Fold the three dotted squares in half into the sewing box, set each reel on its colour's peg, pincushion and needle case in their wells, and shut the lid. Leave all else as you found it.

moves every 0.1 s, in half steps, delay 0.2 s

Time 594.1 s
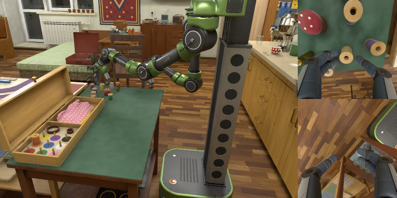C524 R499662672500600500557500418050t500466646i512532647m488533647e578633612 L418639620500600499406500535042t500530646i512471646m488471647e500593557

hold
L501498496
L501498494
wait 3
Lt500495500i500504500m500504500
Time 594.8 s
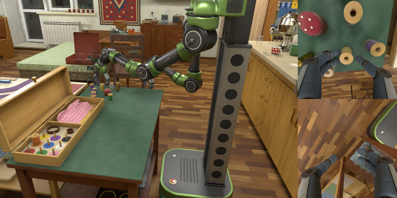C524 R499662672500600500557500418050t500466646i512532647m488533647e578633612 L418639619500600500406500535042t500530646i512471646m488471647e500594557

Li500505500m500505500
Lt500494500m500505500
Lt500494500i500505500m500505500
Lt500494500i500505500m500505500
Lt500494500i500505500m500505500
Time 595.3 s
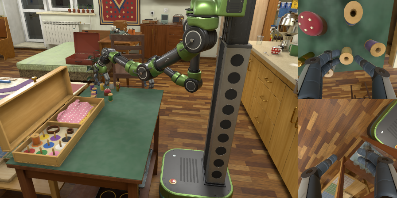C524 R499662672500600500557500418050t500466646i512532647m488533647e578633612 L418639619500600499406500535033t500525646i512475646m488475647e500594557

Lt500499500i500499500m500505500
Lt500498499i500501499m500501499
Lt500494498i500505499m500504499
Lt500490496i500508498m500506498
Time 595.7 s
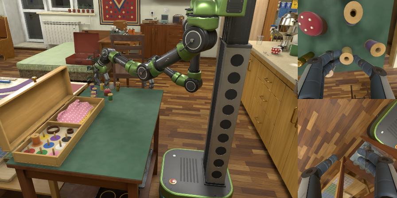C524 R499662672500600500557500418050t500466646i512532647m488533647e578633612 L418639619500600499406500535025t500521646i512478647m488479647e500594557

Lt500491497
hold
hold
L502486498
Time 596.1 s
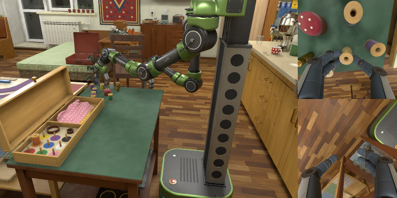C524 R499662672500600500557500418050t500466646i512532647m488533647e578633612 L418639619500600499406500535023t500519645i512478647m488480647e500594557

L502470498i500508498m500507498
L504454497
L503446496
L503446496t500492498
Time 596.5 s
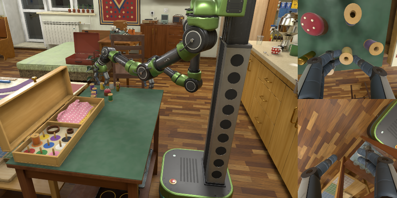C524 R499662672500600500557500418050t500466646i512532647m488533647e578633612 L418635619500600500406500535023t500520645i512478647m488480647e499593557

L503450494
L502458488500498500500t500491497
L503466477i500509498m500507498
L503472461500494500500
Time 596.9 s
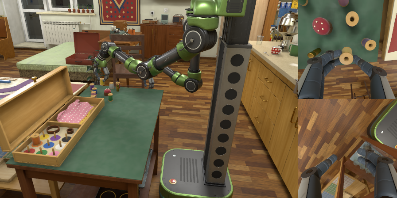C524 R499662672500600500557500418050t500466646i512532647m488533647e578633612 L419628618500600500406500535023t500520645i512478647m488480647e499592557

L501476447500492500500i500509497m500508497
L499478430500488500500t500490497
L497478416500486500500
L497478402500484500500i500509497
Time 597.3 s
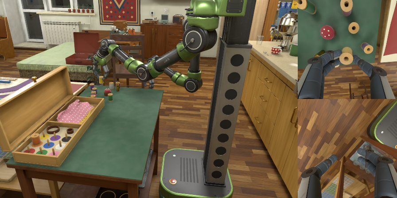C524 R499662672500600500557500418050t500466646i512533647m488533647e578633612 L419623611500600500405500531023t500520645i512478647m488480646e499596554

L496480390500482500500
L494482380500482498500
L493482372500480498500
L493484366500478498500
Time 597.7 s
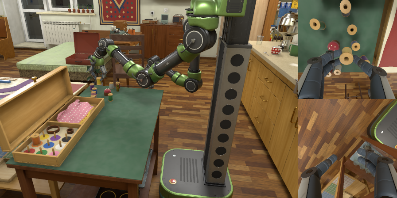C524 R499662672500600500557500418050t500466646i512532647m488533647e578633612 L418620596499600500403499523023t500520645i512479646m488481646e499600548

L492486364498478500500
L492486362498478500500
L492488362498478500500
L490490364500478500500
